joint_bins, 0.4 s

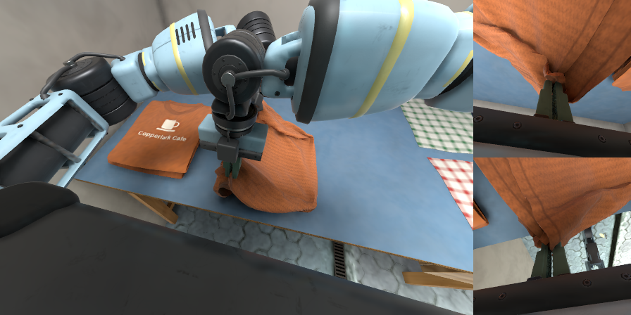R joints 137 3 -96 98 -65 82 93, 371 72 949, -15 1 -99, -1 -100 -1, 5. L joints 118 19 -79 87 63 -89 -115, 635 66 947, 44 0 -90, 0 100 0, 3. Torso joints 359. Base. Head 14 54. Camera 201 18 1250, 56 14 -81, 25 -97 0

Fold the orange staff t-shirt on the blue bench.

138 140 138 133 139 140 126 0 142 115 131 114 138 121 126 2 128 128 128 128 128 128
